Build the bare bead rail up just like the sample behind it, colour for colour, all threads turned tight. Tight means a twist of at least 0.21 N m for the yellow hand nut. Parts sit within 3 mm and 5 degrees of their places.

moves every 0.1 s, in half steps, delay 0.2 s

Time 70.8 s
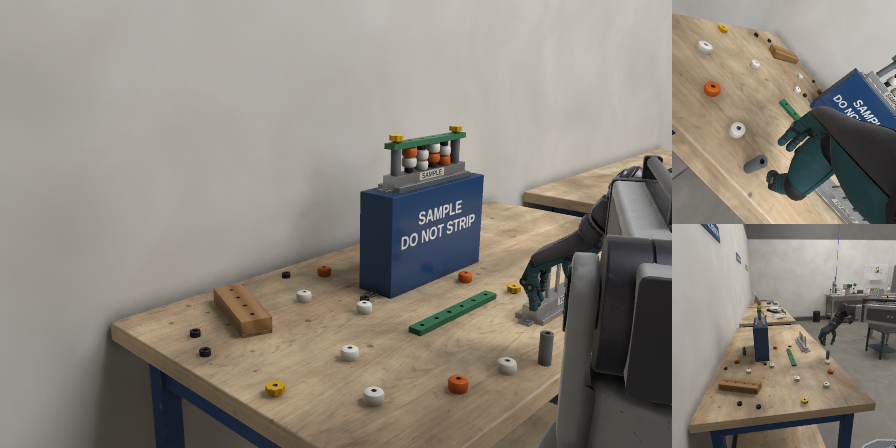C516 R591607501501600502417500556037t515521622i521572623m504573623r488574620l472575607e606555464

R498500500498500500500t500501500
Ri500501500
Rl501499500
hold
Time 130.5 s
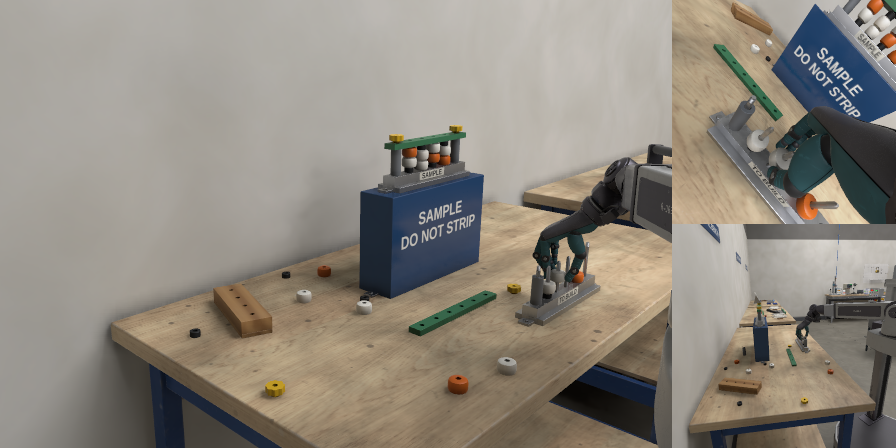C516 R615615561500600500413500549026t516524622i521564623m504567622r488560619l472562608e637562526

R498508500m500501500r500501500l500501500
Rt500499500i500501500m500502500r500502500l500502500
Ri500501500
Rt500497500i500505500m500504500r500504500l500504500
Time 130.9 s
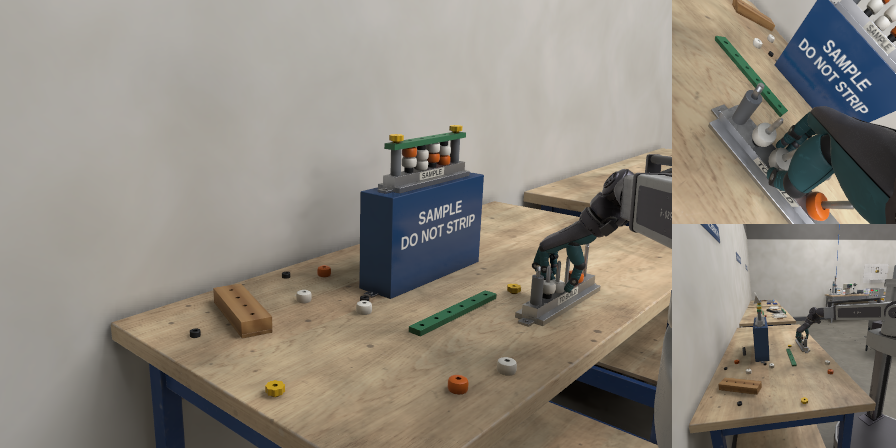C516 R615619561500600500413500549028t516523622i521565623m504567622r488560619l472562608e637566526

Rt500495500i500508500m500507500r500509500l501506500
Rt500496500i500509500l501508500
Rt500499500r500509500l500510499
Ri500502500r500507500l500509499
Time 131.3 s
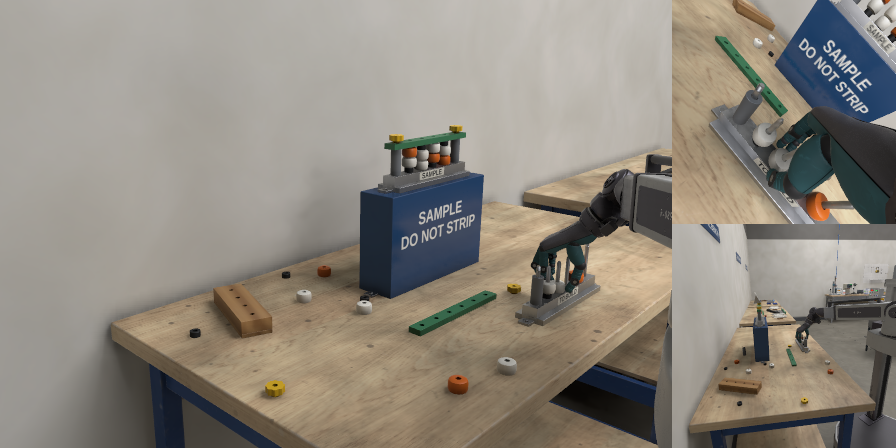C516 R615619561500600500413500549033t516521622i521568624m504570622r488563619l472565608e637566526

R498498500
R498486500t499501500r500503500
R498472498
R498452498
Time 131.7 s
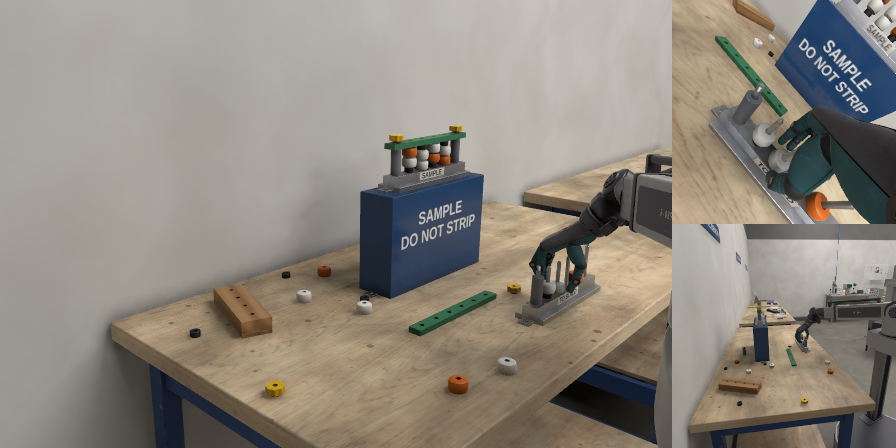C516 R615619561500600500413500549041t516519622i521575623m504575622r488574619l473577607e637565526

R498436500
R495432497500504500500t500498500i500502500m500502501r500502500l500502500
R488430492500510500500
R464428485500520500500m500502500
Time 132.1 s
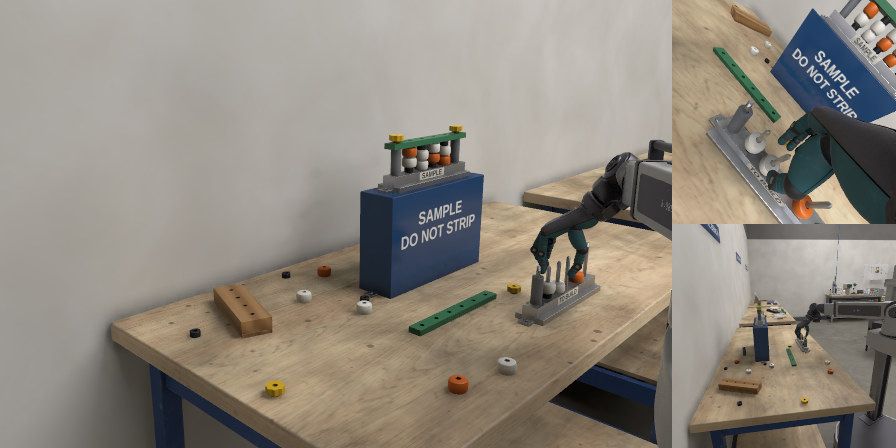C516 R615609561500600500413500549040t515520622i521575624m504575622r488576619l473577607e637557526

R438432477500530500500
R413456482500534500500
R399480493500534500500
R393504505500530502500
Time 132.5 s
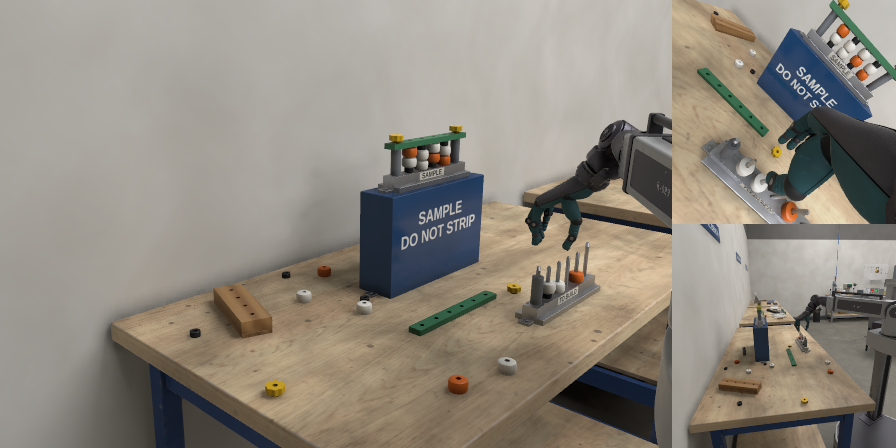C516 R608594558500600500421500561044t515518622i521577624m504577623r488577619l473579607e630545519

R394522511502528502500
R394532509502528500500
R397536504500526500500
R397536496500528502500
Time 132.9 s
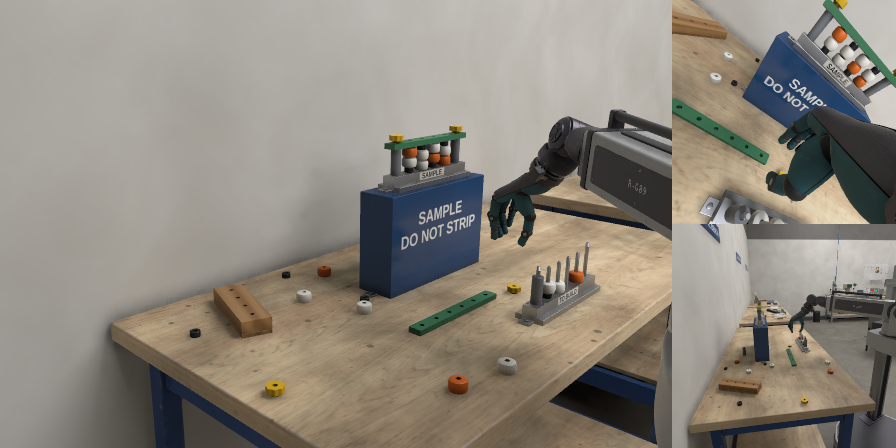C516 R588593558500600500436500577044t515518622i521577624m504577623r488577619l473579607e608545514

R396534488502532502500
R396532480500532502500
R397528475500534502500
R395526476500534500500
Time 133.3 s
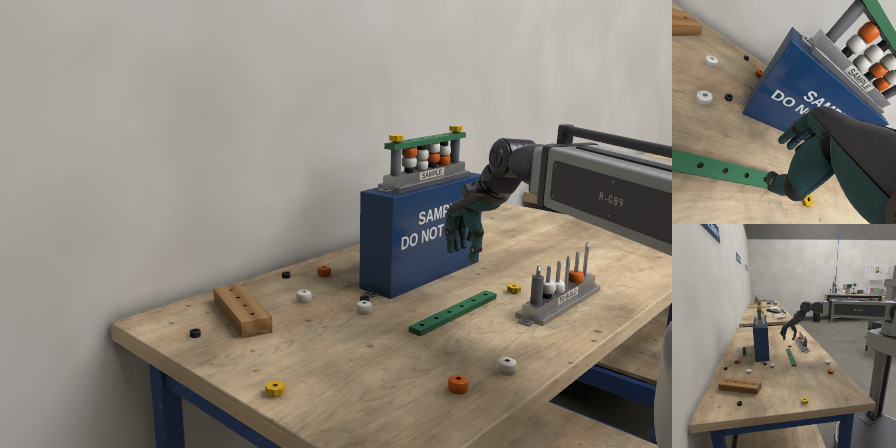C516 R563601557501600500457500590044t515518622i521577624m504577623r488577619l473579607e587551510

R392524480500534500500
R394526490500532502500
R396528500500530502500
R405532506500528502500
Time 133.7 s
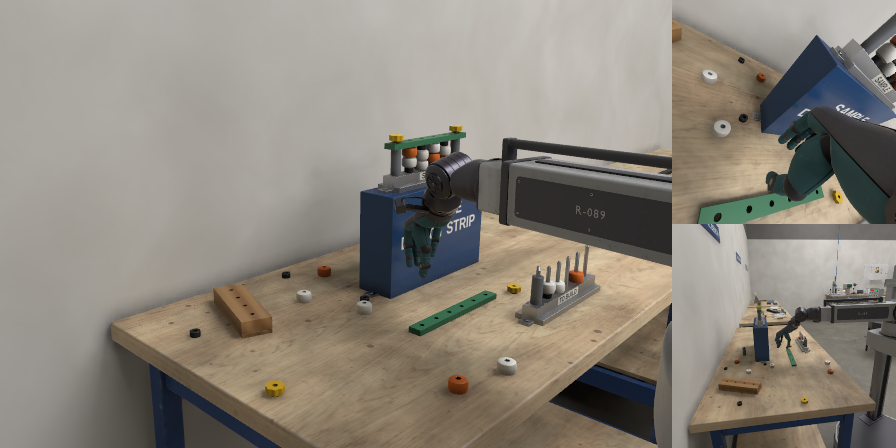C516 R540607552501600500482500598044t515518622i521577624m504577623r488577619l473579607e562556505

R418534510500524500500
R445530509500518500500
R471522506500510502500
R490514502
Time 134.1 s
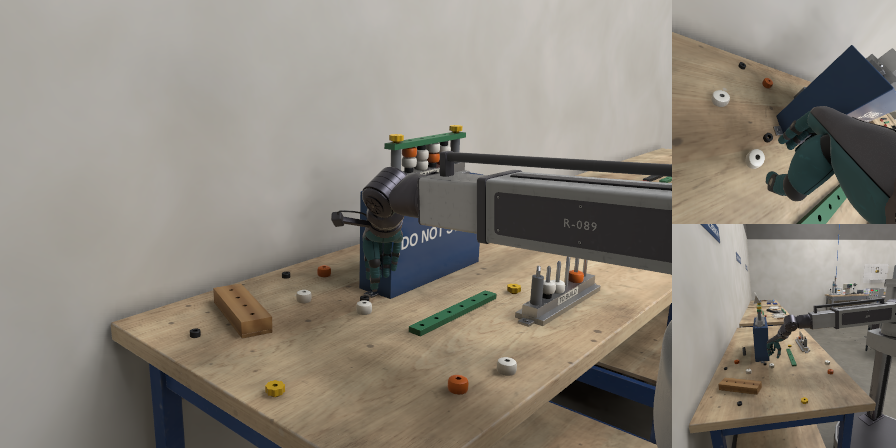C516 R519614553501600500503500600044t515518622i521577624m504577623r488577619l473579607e539562506

hold
hold
hold
hold
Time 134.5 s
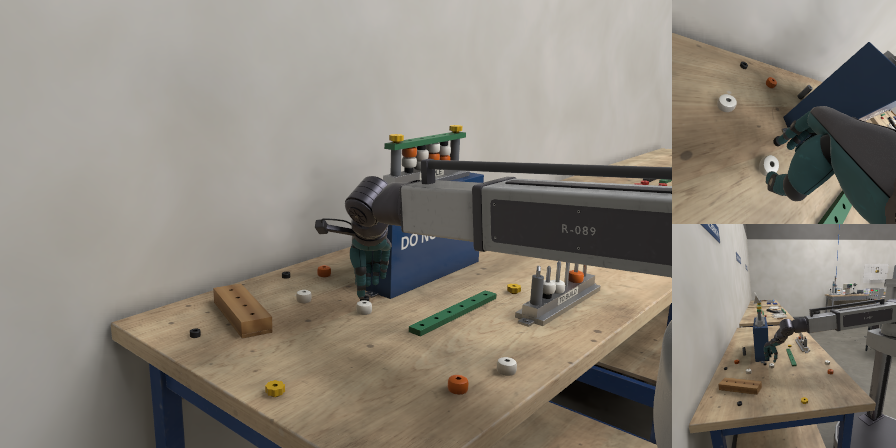C516 R516617553500600501507499600044t515518622i521577624m504577623r488577619l473579607e535564507

hold
hold
R500500502
hold
R500502500
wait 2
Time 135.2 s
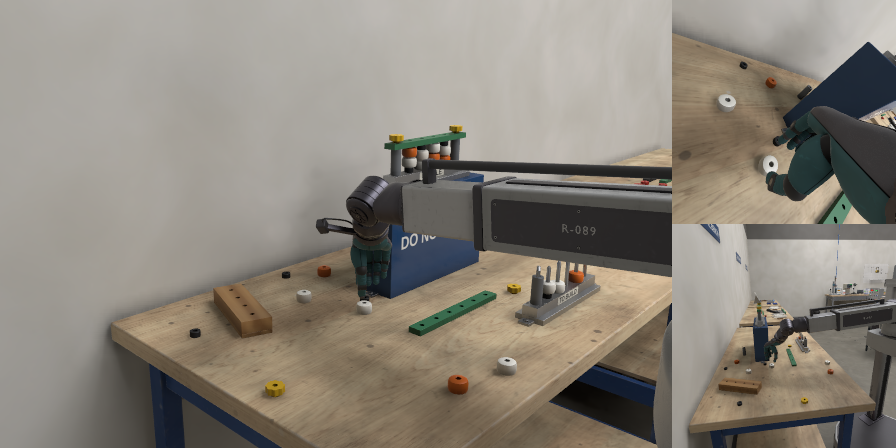C516 R516617553500600501507500600044t515518622i521577624m504577623r488577619l473579607e535564507

R500508500
R500516500
R500526500
R500532500500502500500
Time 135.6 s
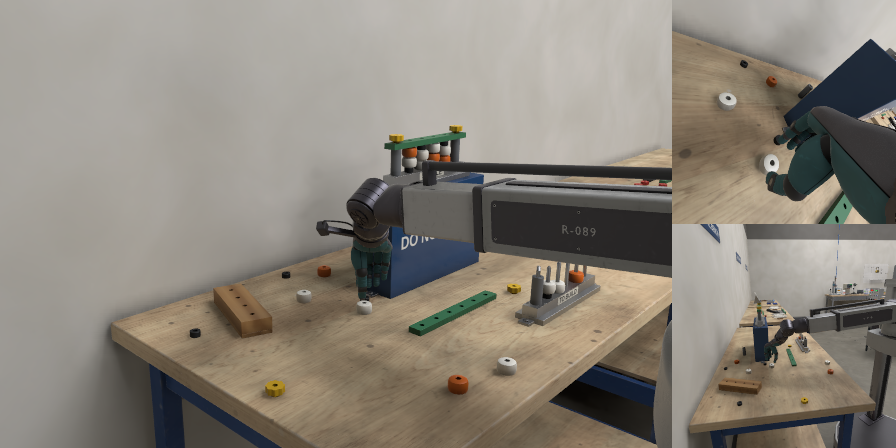C516 R516618553500600500507500600044t515518622i521577624m504577623r488577619l473579607e535565507

R500532500
R500526500t500503499i500492499m500499500r500498500l500498500
R500520500t500506499i500489499m500495500r500495500l500495501
R498514500t500508500m500492501r500492500l500492501
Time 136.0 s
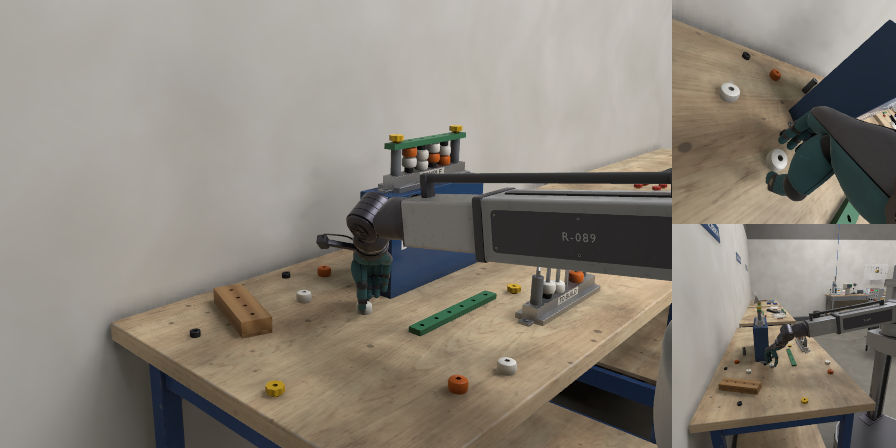C516 R516625553500600500508500600044t515518622i521577624m504577623r488577619l473579607e535570507

R498508500t500509500m500490500r500495500
Rt500503500i499499500m501500500r500494500l500494500
Rt501508498i499496500m500500499r500494500l500495500
Rt501509497i499494499
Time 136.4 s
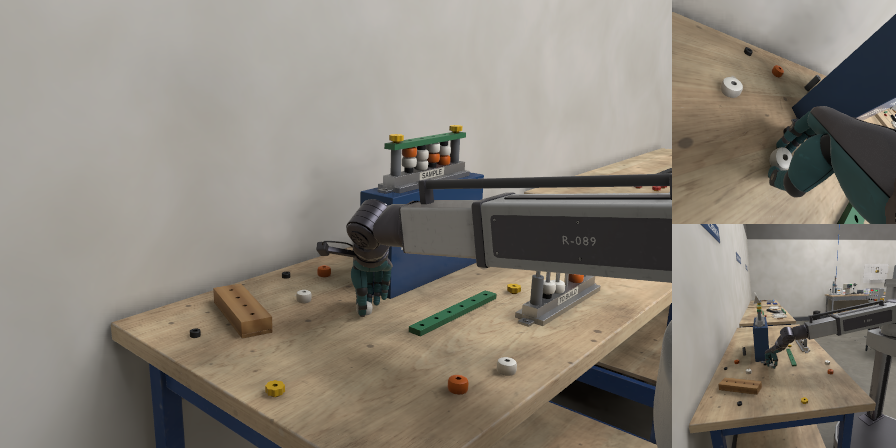C516 R516627553500600500508500600027t515526622i521567623m504569623r488570619l473572608e535573507

Rt501510497i500492498m500497499l500497500
Rt501509498i500491498r500497500l500497500
Rt501508498
hold
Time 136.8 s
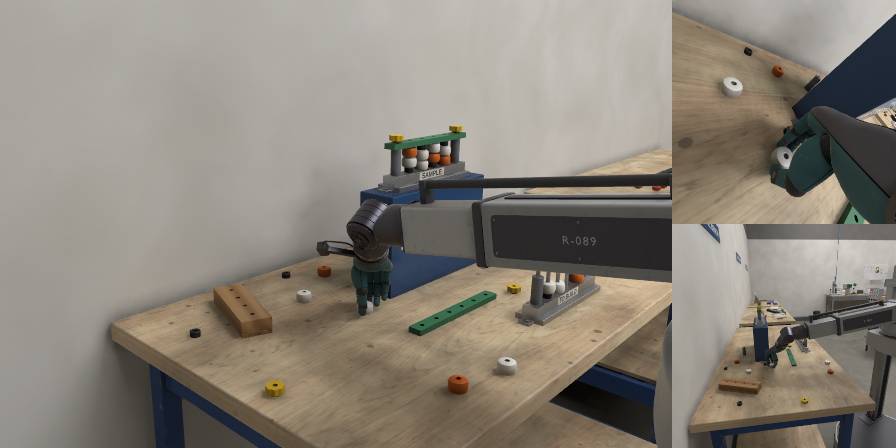C516 R516627553500600501508500600026t515528621i521567623m504570622r488565619l472567608e535573507

Rt501509498m500498500l500499500
hold
R500498502
R500488502t502510497i499491498r500499500l500499500
R504478499500498498500
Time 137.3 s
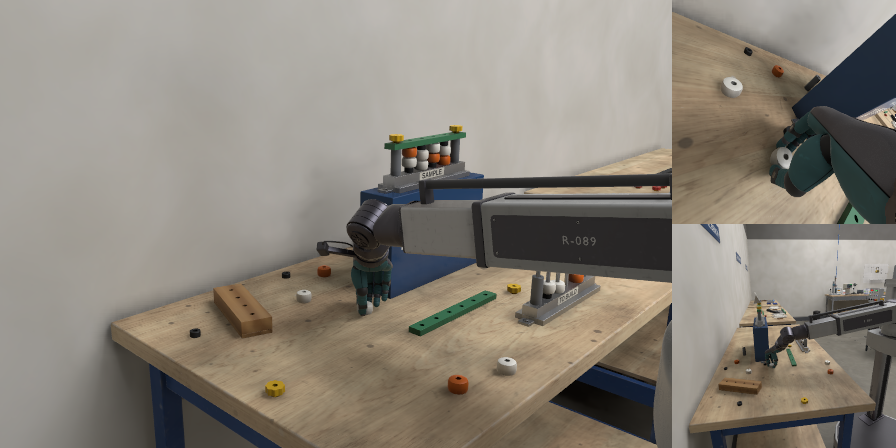C516 R516627553500600500508500600025t514527621i521566623m504569622r488563619l472565608e535573507

R526470499500488498500
R555468499500478500500t502511497i500490498m500497499
R581466498498472500500t501512497
R596466500498470500500t501513496i500489498
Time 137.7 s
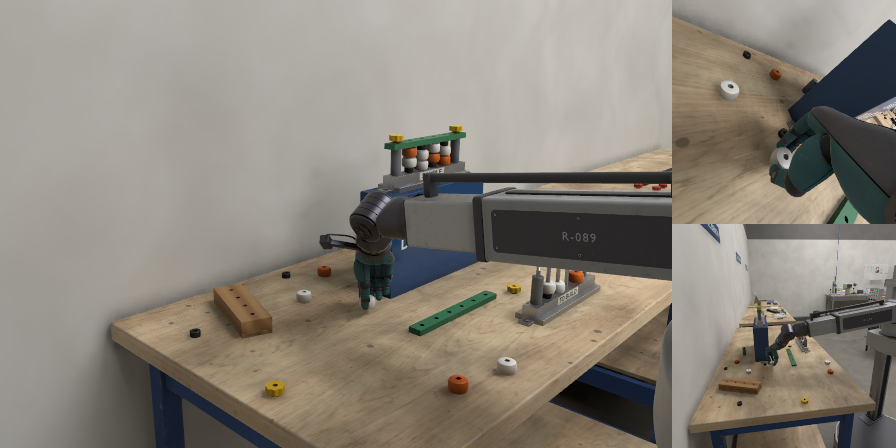C516 R519623553501600500504500600025t515527621i521566623m504569623r488562619l472564608e538569507

R603468504500468500500t502515496i499488498m500497499
R604468510502468500500
R603466514500466500500t502514496m500496499r500499500
R603466516500466498500t502512496i500491498m500497499
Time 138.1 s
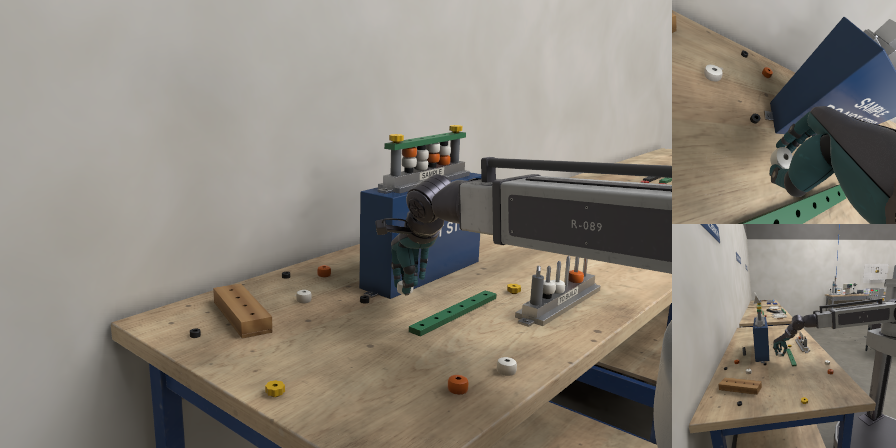C516 R539615553500600500481500598025t514528621i521566623m504569622r488562619l472564608e562563506

R603466516500466498500t502511497i500492498
R603468516500466498500t502509498i500493499m500499500
R603470514500466498500t502508498
R602472512500468498500i500494499
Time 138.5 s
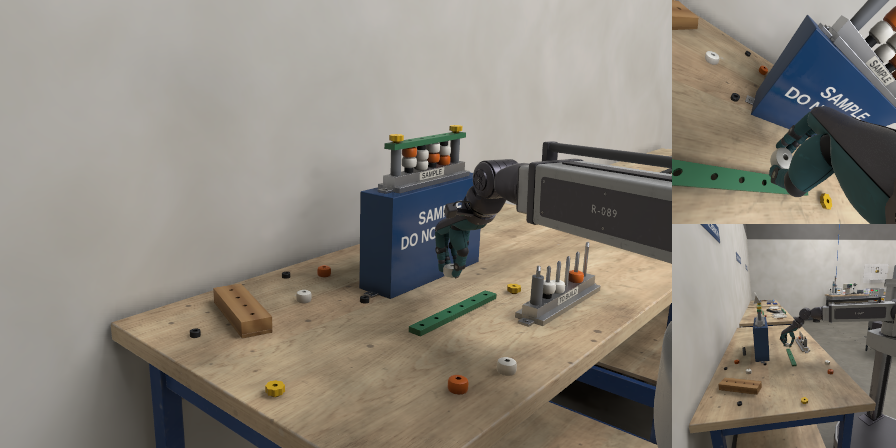C516 R559609556500600500460500592025t514527622i521565623m504568622r488561619l472564608e587556509

R602472511500468498500t501508498m500499500
R602470511500468498500t501507499
R602470511500468498500i499495499
R602470512500468498500t501506499
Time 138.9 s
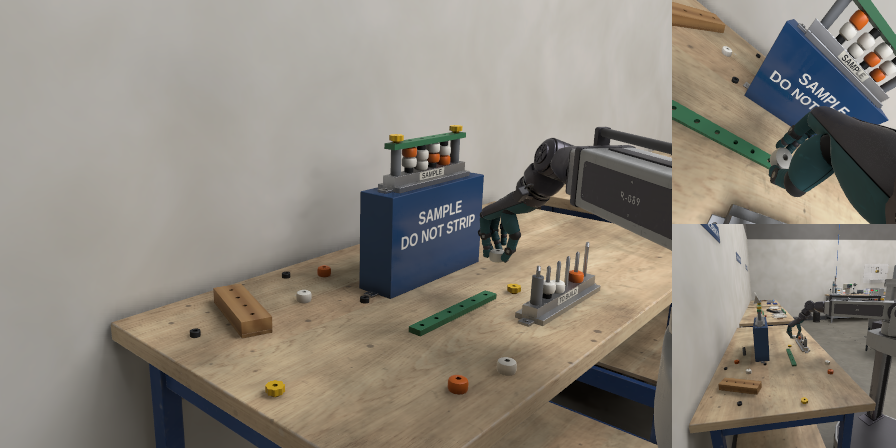C516 R586601559500600500436500577025t515526622i522565623m504568623r488561619l472564608e610551515

R596478512500470498500m500501500
R584484510498472498500t501505499i500496499
R554496508498478498500t501504499i500497500m501500500
R527508505500486498500
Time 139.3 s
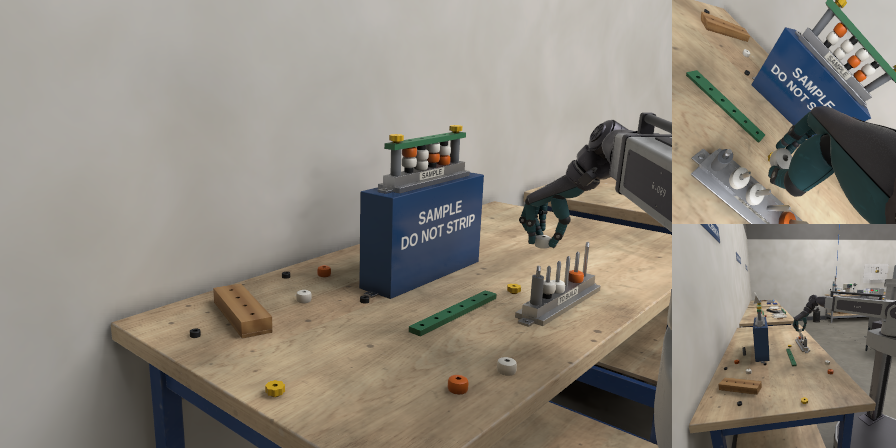C516 R608595562499600501419499559026t515526622i521565623m504568623r488561619l472564608e631546523

R508508500m500499500
hold
R498500500t501505499
hold
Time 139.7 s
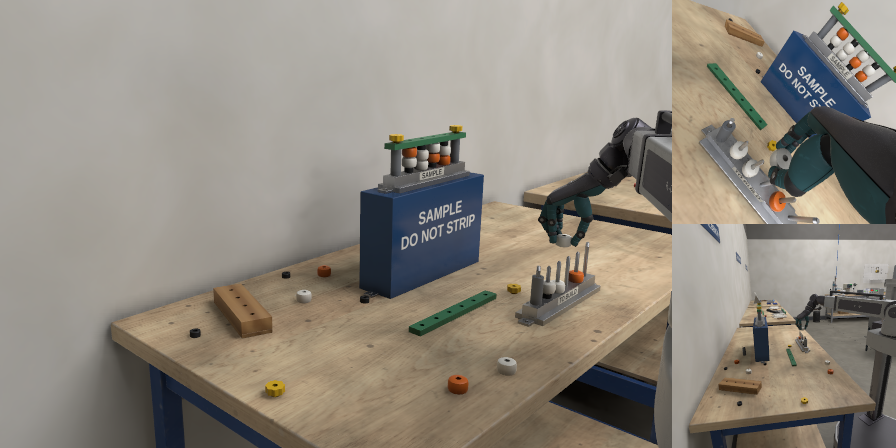C516 R617595563499600500413499549026t515525622i521565623m505569623r488561619l472564608e639546527

R496502499
R489516488
R486530480
R489528486
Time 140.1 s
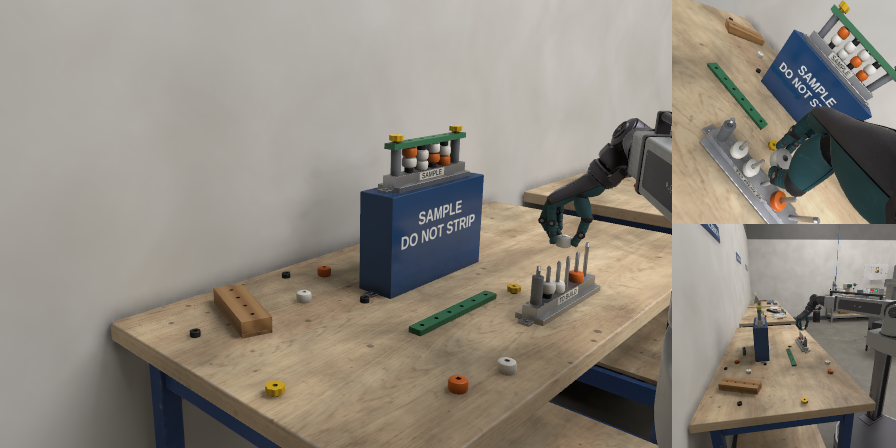C516 R616596562500600500413500550026t515525622i521565623m504568623r488561619l472564608e639546527

R495522495
R496516503
R495514507
R495510505
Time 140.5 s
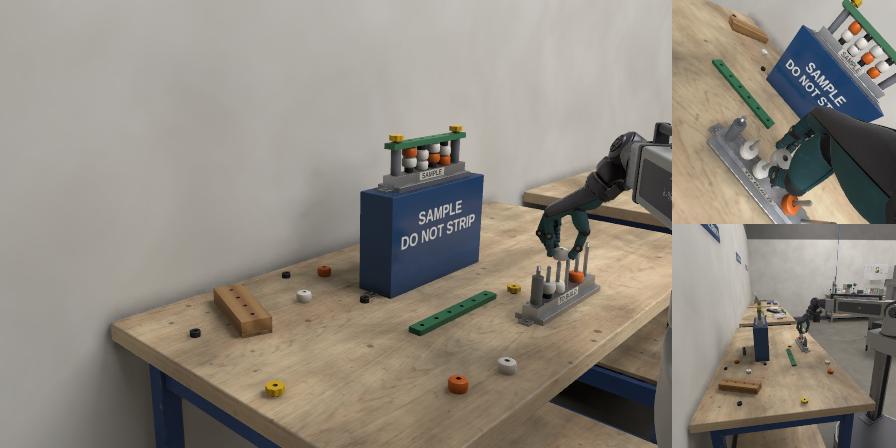C516 R615602560500600500413500550026t515525622i521565623m504568623r488561619l472564608e637551524

R498506500
hold
hold
R498500500
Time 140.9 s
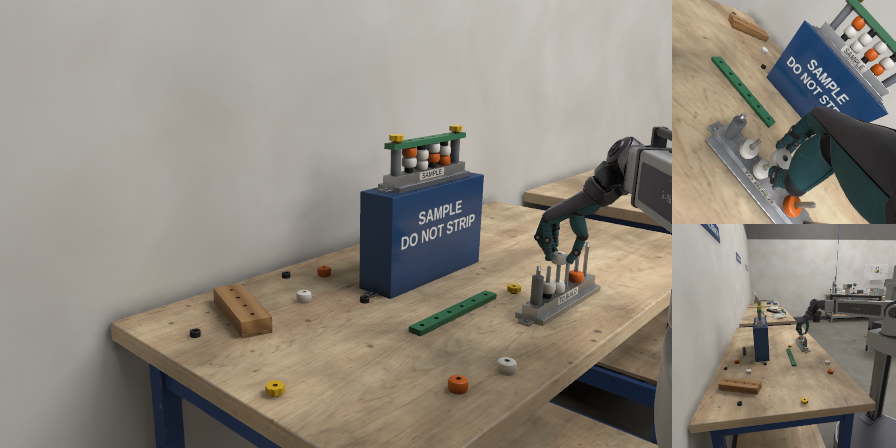C516 R615604561500600500413500550026t515525622i521565623m504568623r488561619l472564608e637553525

hold
R498502498
R498512500
R498524500
R498534500
R498538500t501503499i500498500
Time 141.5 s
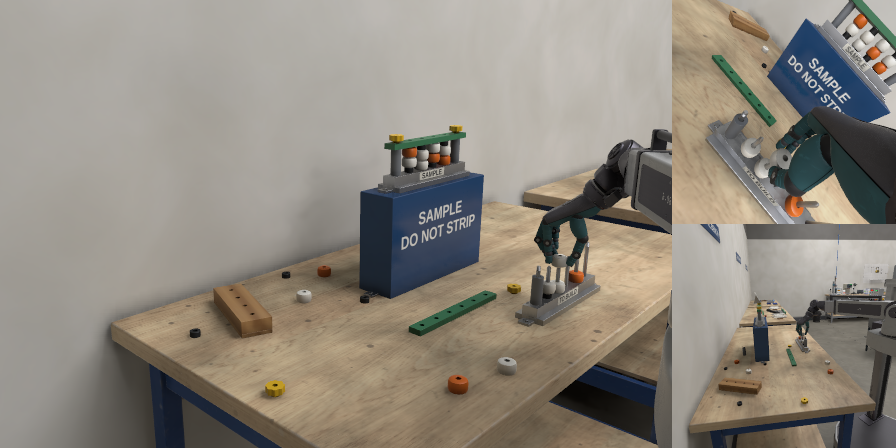C516 R615606561500600500413500550026t515525622i521565623m504568623r488561619l472564608e637554525

R498530500t500501500i500499500
R498518498t500499500i500501500
R498508498m500501500r500501500l500501500
Rt500499500i500501500m500502500r500502500l500502500
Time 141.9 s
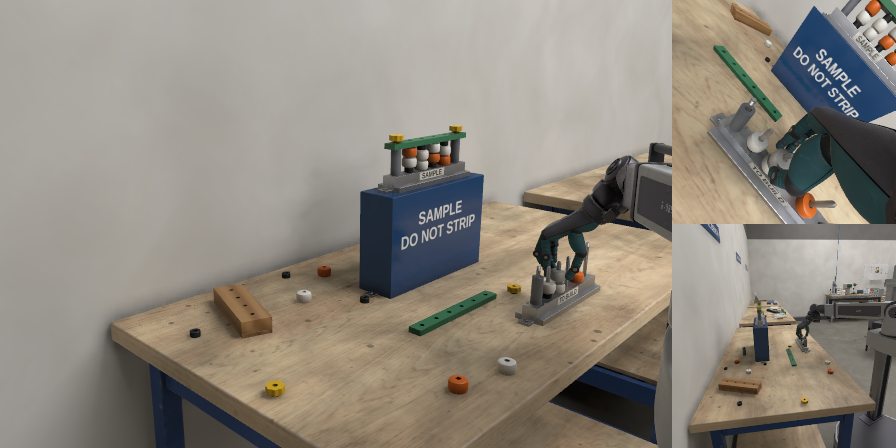C516 R615613561500600500413500550027t515525622i522565623m504568623r488561619l472564608e637560525

Rt500499500i500501500
Rt500497500i500503500m500504500r500504500l500504500
Rt500494500i500508500m500507500r500509500l500508500
Rt500496500i500509500m500506500r500512500l500511499
Ri500506499m500503500l500509499
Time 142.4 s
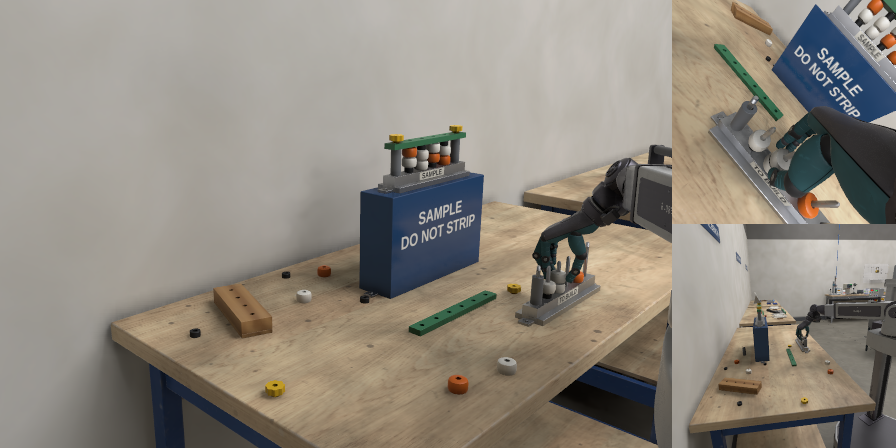C516 R615614560500600500413500550031t514523622i521567623m504570623r488563619l472566608e637561525

hold
Rt501501499m500499500r500502500l501501500
Rl501499500
hold
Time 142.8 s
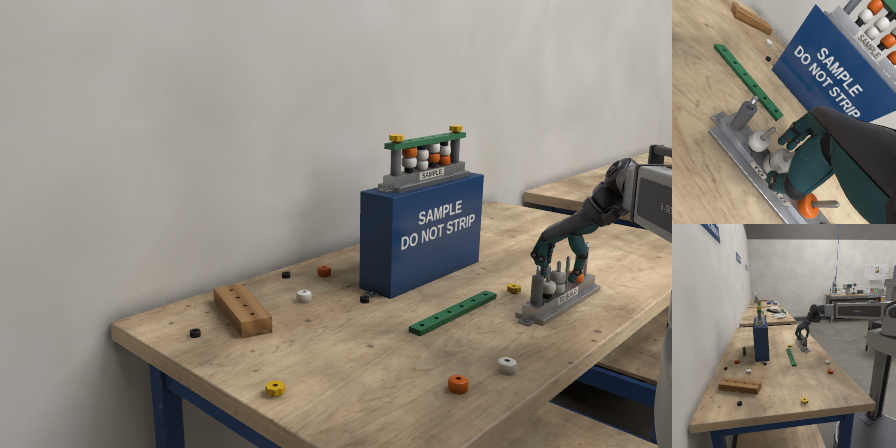C516 R615613560500600500413500550041t514519622i521575623m504576623r488575619l472577607e637561525

Rl500501500
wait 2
R496486501
R496472501
R498454498
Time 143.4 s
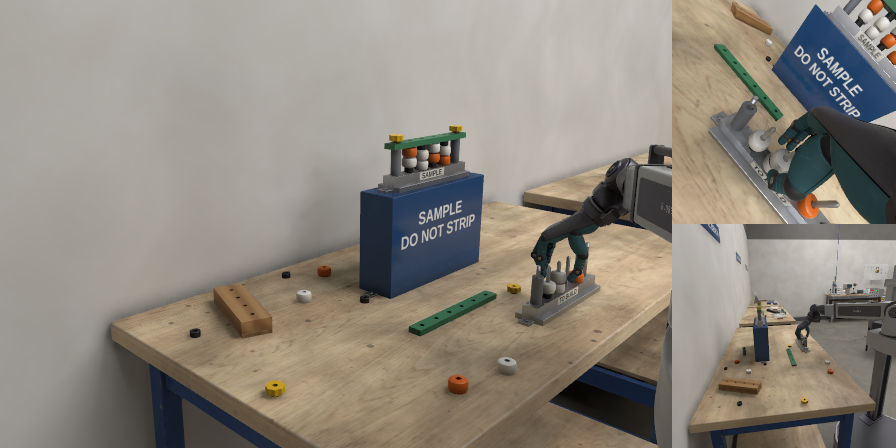C516 R615613561500600500413500550040t515520622i522575623m504575623r488575619l473577607e637561525

R493440495
R466438484500498500500
R437446472500496500500t500501500m500498500r500498500l500498500
R418454465t500504500i499497500m500496500r500496500l500496501
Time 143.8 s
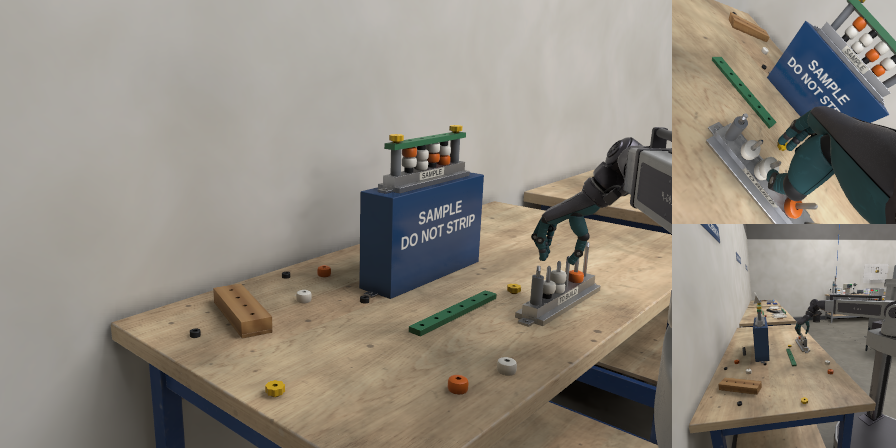C516 R613602560500600500413500550040t515520622i522575623m504575623r488575619l473577607e636553524

R410460465498496500500
R404468466r500498500
R400476469500498502500i500501500
R397484473500498502500t500506499i500498500m500498500
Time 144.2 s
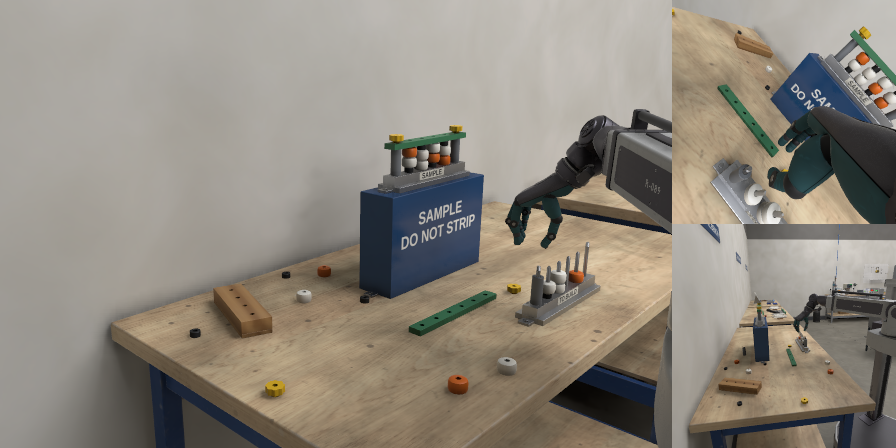C516 R595592552501600500412501547034t515524622i521572623m504572623r488572619l473574608e623544518

R396494478t500500501i500499500m501500500
R395504484500498500500t500501500i501500500m500499500
R396510488t500497501i501500500m500501500
R394518490500498502500
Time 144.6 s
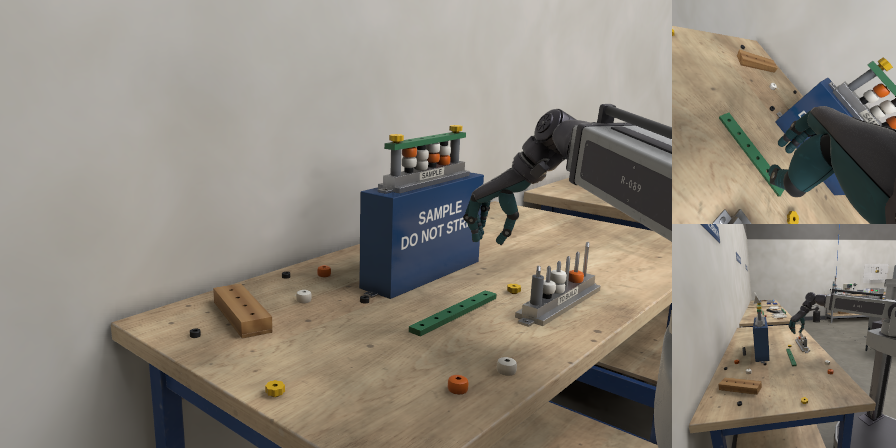C516 R573590546501600500411501546030t515526622i521571623m504570623r488572619l473573608e606542513

R395524492i500499500
R397526494
R397526496
R395528494500502502500
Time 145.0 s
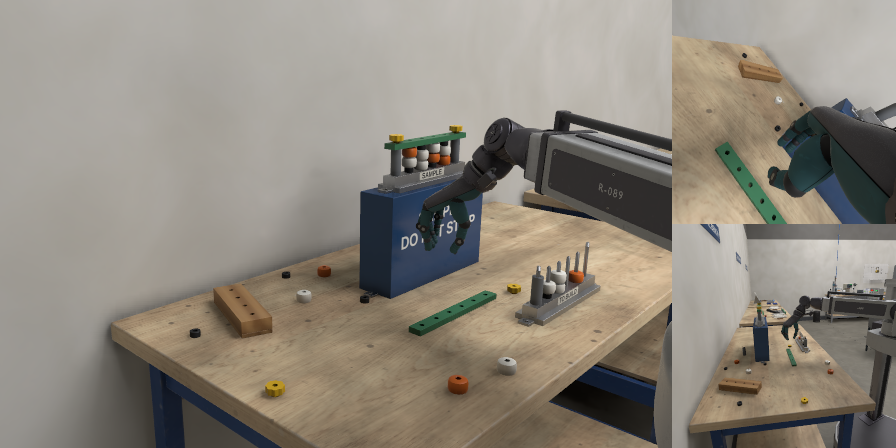C516 R550594544501600500411501545032t515524622i521571623m504571623r488572619l473573608e587544512

R395528494
R395528492
R396526490
R395524486500502502500
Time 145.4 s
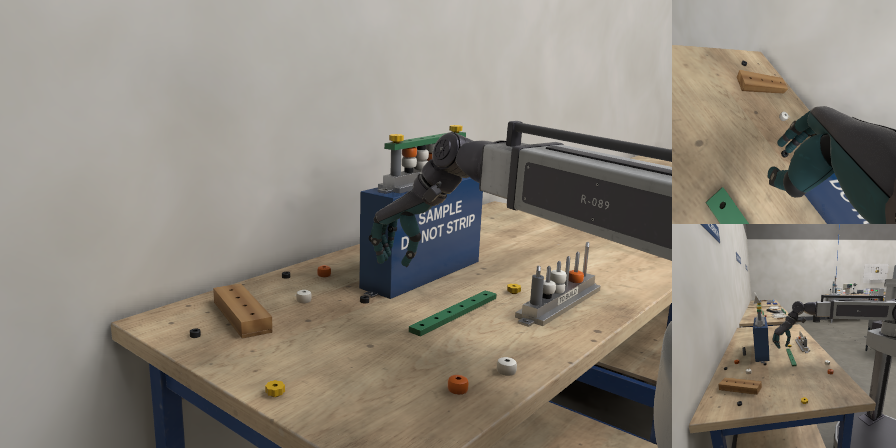C516 R527599542501600500411501546032t515524622i521571623m504571623r488572619l473573608e568549511

R397522484
R397520482
R397518482
R397516482500502502500
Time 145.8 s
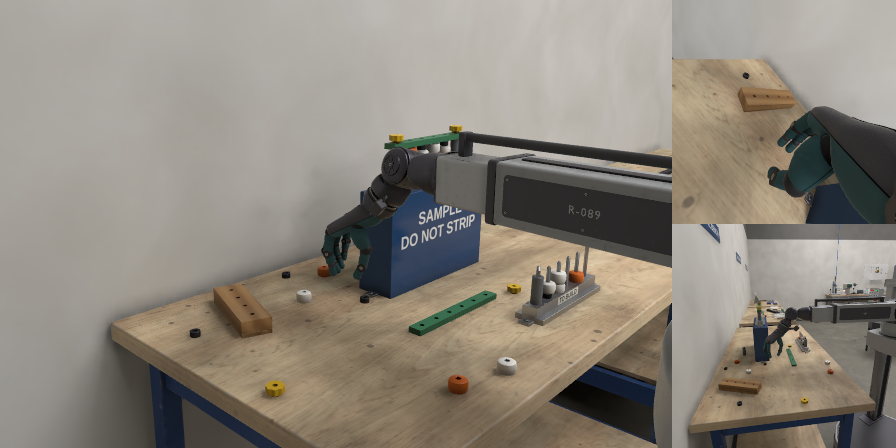C516 R505604539501600500412501547032t515524622i521571623m504571623r488572619l473573608e549553510

R397516482
R396518480
R397518482500502500500
R397518482
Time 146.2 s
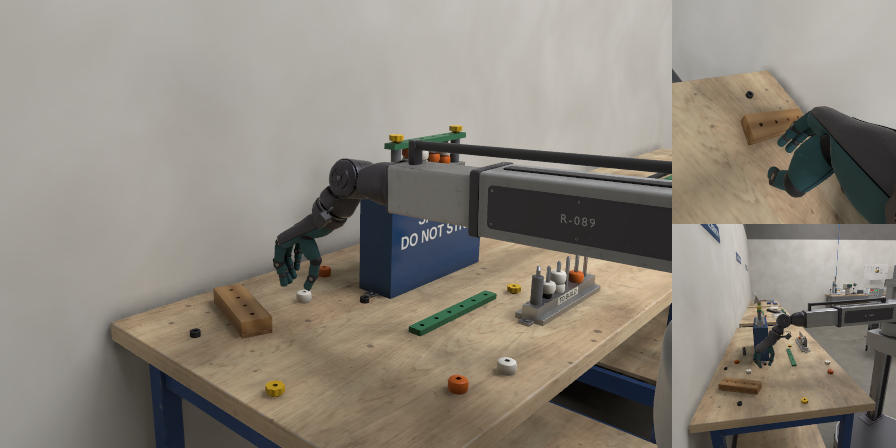C516 R482608534500600500412500547032t515524622i521571623m504571623r488572619l473573608e529556507

R397518482
R399520483500502502500
R399524485
R407526486
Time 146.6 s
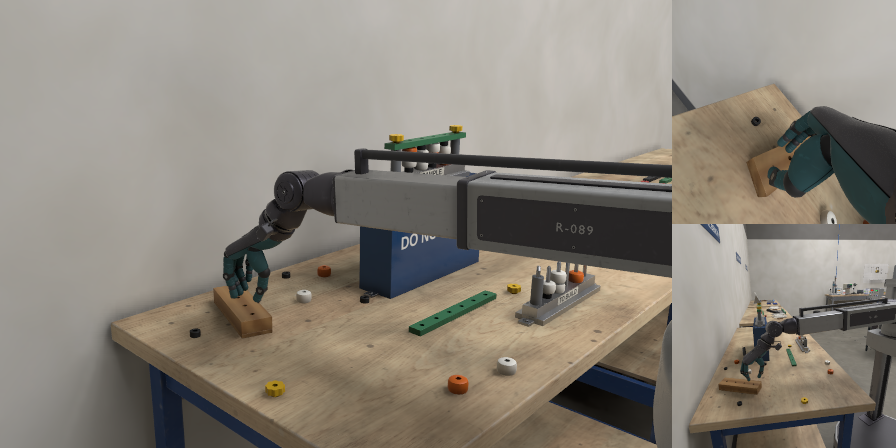C516 R459612530501600500413501548032t515524622i521571623m504571623r488572619l473573608e507560505

R420526487
R446524492
R471520498
R490512500
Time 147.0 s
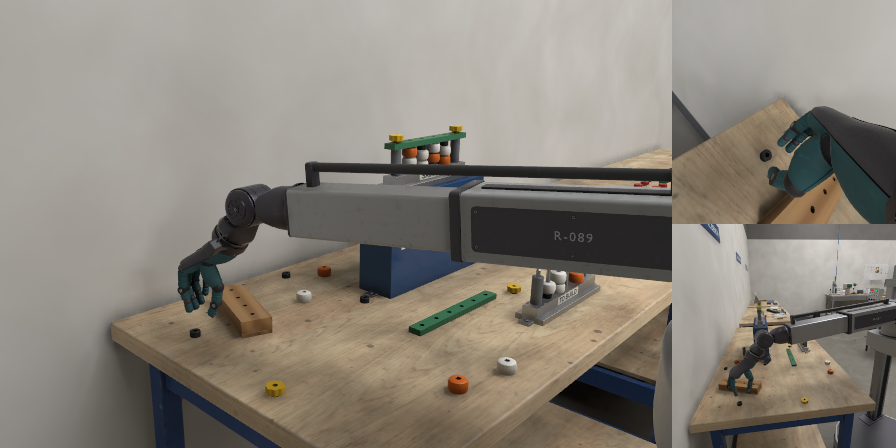C516 R441617527501600500413501549032t515524622i521571623m504571623r488572619l473573608e489565503

hold
hold
hold
hold
hold
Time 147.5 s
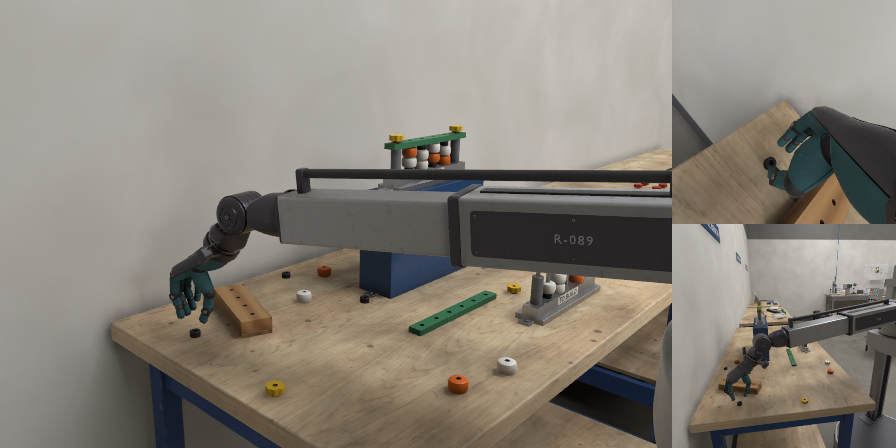C516 R438620526500600500413500549032t515524622i521571623m504571623r488572619l473573608e485567503

R502500502
hold
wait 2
R498510502
R498522502
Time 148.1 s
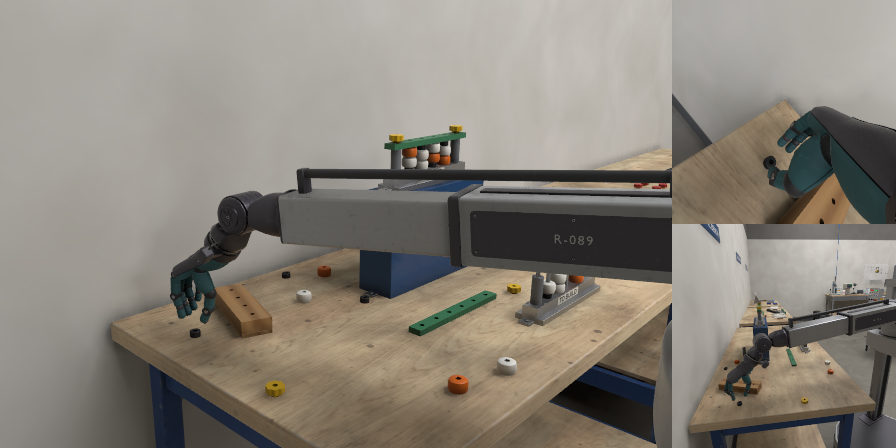C516 R438620526500600500413500549032t515524622i521571623m504571623r488572619l473573608e485567503

R498530502
R500530502t500502500i500501500m500498500r500498500
R500526500t500506500i500497500m500495500r500495500l500497500
R500520500t500509500i500494500m500492500r500492500l500493500
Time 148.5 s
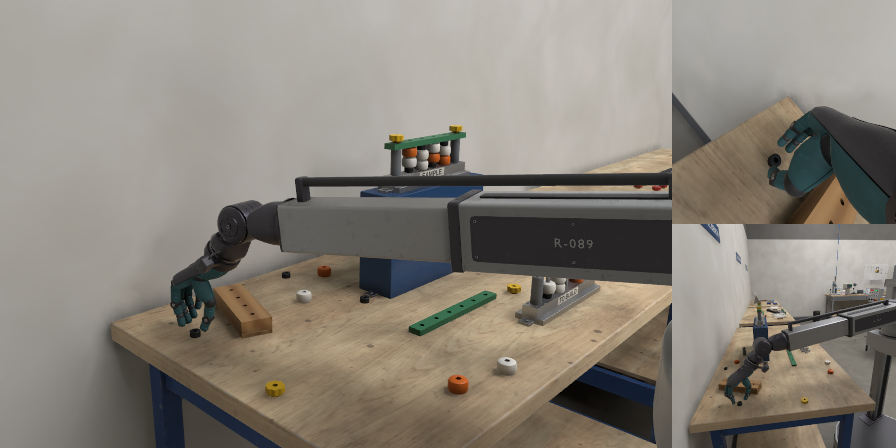C516 R438625527500600500413500549032t515524622i521571623m504571623r488572619l473573608e485571503

R500510500t500505500i500491500m500495500r500495500l500490500
Rt500505500i500491500m500495500r500495500l500497500
R498506502t500505499i500497500m500496500r500496500l500497500
Ri500497500m500496500l500497500
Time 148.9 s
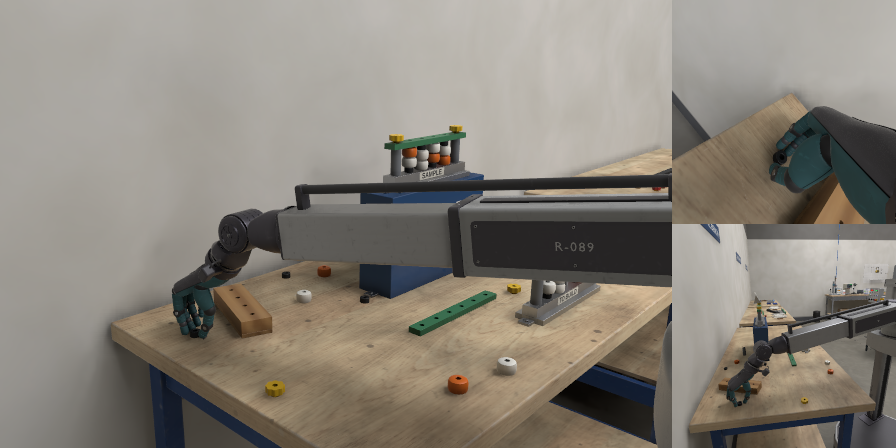C516 R438628526500600500413500549020t515530622i521565623m504564623r488565619l472566608e485574503

Rt500506498i500499500m500499500
Rt501510497i499496499m500498499r500496500l500494500
Rt501513496i499495499m500497499
Rm500497499
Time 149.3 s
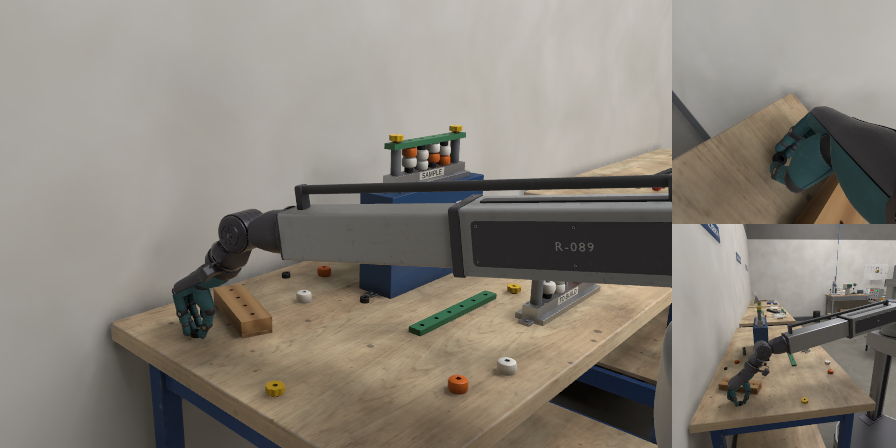C516 R438628526500600500413500549015t515532622i521561623m504561623r488561619l472562608e485574503

Ri500495499
Ri500494499m500496499r500498500l500499500
R498502502
R498492502t500511497r500499500
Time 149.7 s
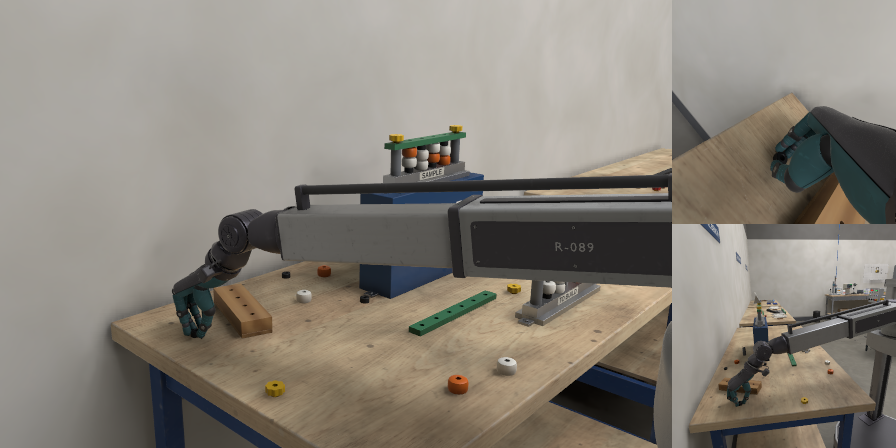C516 R438628526500600500413500549013t516533621i521560622m504561623r488558619l472559608e485574503

R502478502
R523460504t499505498i500498499m501497498
R546448507t500504499i500499500m501498499
R569442511t500503499
